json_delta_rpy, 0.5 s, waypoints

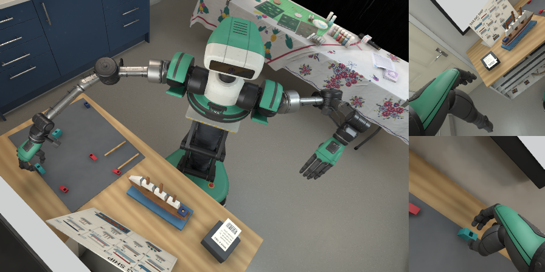R 527 -673 59, 1 -1 -100, 91 -42 2, 28, tips 15 25 124, 24 68 126, 6 68 125, -10 40 66, -22 39 59. L 297 412 364, 0 0 -100, -87 49 1, 96, tips 15 12 123, 21 -106 124, 4 -106 125, -13 -107 122, -28 -104 102. Base. Camera 894 -8 1146, -59 -1 -81, -25 95 17

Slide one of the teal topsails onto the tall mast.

{"right": {"position": {"x": -0.3, "y": 0.9, "z": -28.9}, "rotation": {"roll": -0.2, "pitch": 0.5, "yaw": 0.5}, "thumb": {"thumb_x": -0.5, "thumb_y": -0.8, "thumb_z": 0.0}, "index": {"index_x": 0.0, "index_y": 0.1, "index_z": 0.0}, "middle": {"middle_x": 0.0, "middle_y": -0.3, "middle_z": 0.0}, "ring": {"ring_x": -0.1, "ring_y": 0.4, "ring_z": -0.7}, "little": {"little_x": 0.6, "little_y": 0.0, "little_z": -0.3}}, "left": {"position": {"x": 0.0, "y": 0.2, "z": -0.1}}, "base": {"forward": 0.1, "left": 0.0, "turn_left": 0.0}}
